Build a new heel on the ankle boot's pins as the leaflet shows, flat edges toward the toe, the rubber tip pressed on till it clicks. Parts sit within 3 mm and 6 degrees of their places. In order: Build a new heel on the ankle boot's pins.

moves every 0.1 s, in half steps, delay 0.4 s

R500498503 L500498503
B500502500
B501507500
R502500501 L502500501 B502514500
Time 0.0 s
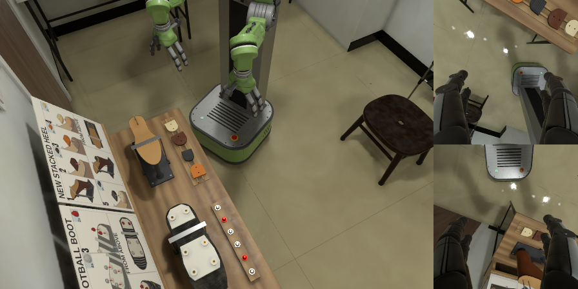C558 R443731497500600500579500438126t518426647i518574647m482574647r482426647e457696567 L514731438500600500421500562126t518574647i518426647m482426647r482574647e534693508

B504522500
B505529501
B506536501
B506542501
B507547501
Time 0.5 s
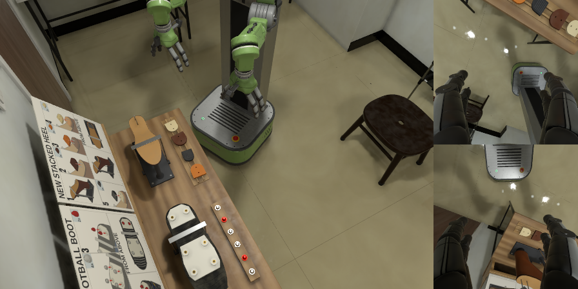C558 R445731495500600500579500438126t518426647i518574647m482574647r482426647e459696565 L515730436500600500421500562126t518574647i518426647m482426647r482574647e535693506

B508552501
B510557501
B510560501
B510564501
B510566501
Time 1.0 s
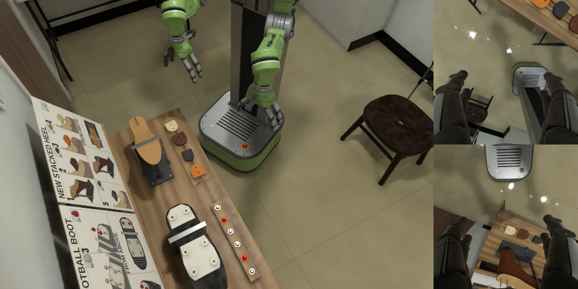C558 R460731479500600500579500439126t518426647i518574647m482574647r482426647e472696551 L531731420500600500421500561126t518574647i518426647m482426647r482574647e549693492

B511568501
B511567501
B511568501
B511566501
B510565501
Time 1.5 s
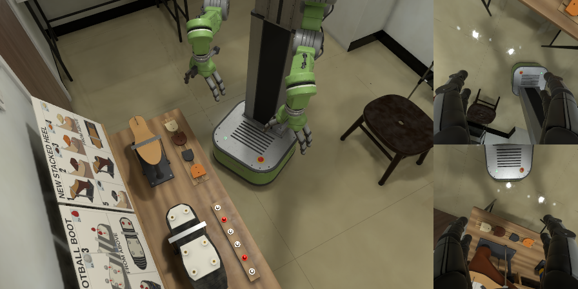C558 R483731455500600500579500439126t518426647i518574647m482574647r482426647e493696528 L553731396500600500421500561126t518574647i518426647m482426647r482574647e571693469

B510561501
B509558501
B509554501
B508550501
B507544501
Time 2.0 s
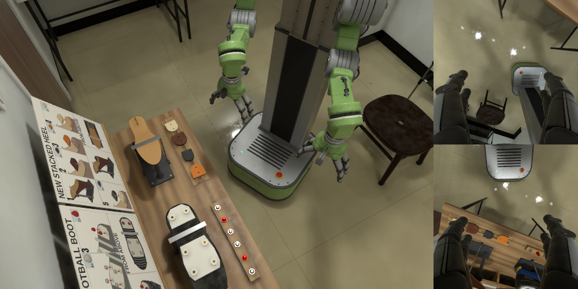C558 R507731429500600500579500439126t518426647i518574647m482574647r482426647e517696502 L577731371500600500421500561126t518574647i518426647m482426647r482574647e594693444

B506538501
B505531501
B504524501
B502517500
B501509500
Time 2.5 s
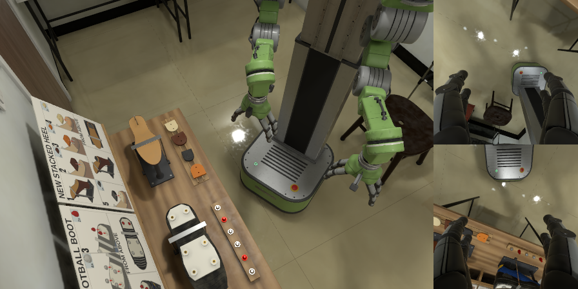C558 R525731410500600500580500439126t518426647i518574647m482574647r482426647e536696482 L596731352500600500421500561126t518574647i518426647m482426647r482574647e614693424

hold
hold
hold
hold
hold
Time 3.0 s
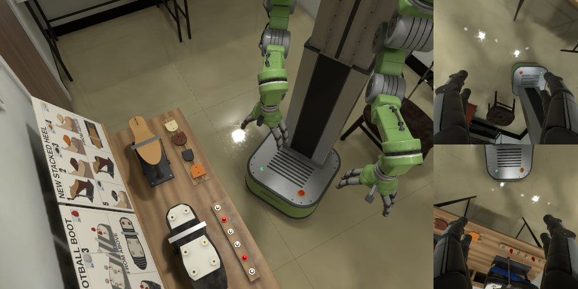C558 R532731403500600500580500439126t518426647i518574647m482574647r482426647e544696474 L603731345500600500420500561126t518574647i518426647m482426647r482574647e622693416

R489506506t500502500i500498500m500498500r500502500
R473514513t500508500i500492500m500492500r500508500
R455524521t500512500i500488500m500488500r500512500
R442532526500502500500t500510500i500489500m500489500r500511500
R428540530500516500500t500508500i500489500m500489500r500510500e492520515
